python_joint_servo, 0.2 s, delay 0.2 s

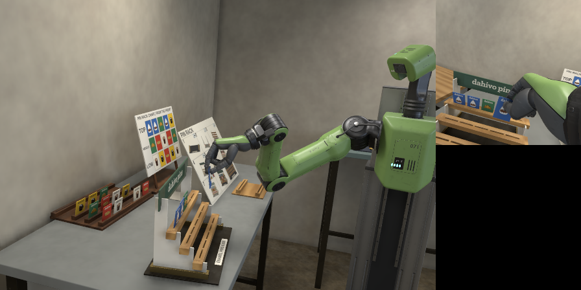R joints 39 45 109 -105 67, 559 -492 219, 47 -18 -87, 20 -93 31, 0, tips 21 51 119, 20 62 126, 5 34 76, -9 33 67. Torso joints 567. Base. Camera 1501 -24 552, -87 -43 -23, -45 89 7
arm.servo_j([0.680, 0.786, 1.906, -1.837, 1.171])
arm.gripper.move(0.000)
arm.move_thumb(0.021, 0.051, 0.119)
arm.move_index(0.020, 0.062, 0.126)
arm.move_middle(0.005, 0.034, 0.076)
arm.move_ring(-0.009, 0.033, 0.067)
torso.move(0.567)
base.move(0.000, 0.000, 0.000)

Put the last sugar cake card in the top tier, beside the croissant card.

arm.servo_j([0.677, 0.790, 1.909, -1.838, 1.173])
arm.move_thumb(0.021, 0.055, 0.117)
arm.move_index(0.020, 0.058, 0.124)
arm.move_middle(0.005, 0.034, 0.077)
arm.move_ring(-0.009, 0.032, 0.067)
base.move(0.024, 0.000, 0.040)
